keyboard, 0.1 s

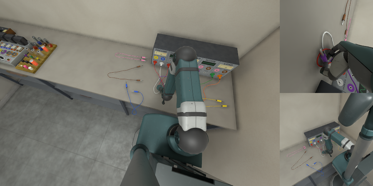R 228 901 456, 55 73 42, -72 15 68, 2, tips 18 34 105, 19 59 107, 7 43 66. Base. Camera 1756, 0 91 41, 100 0 0

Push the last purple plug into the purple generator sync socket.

> x2 middle 0 1 0
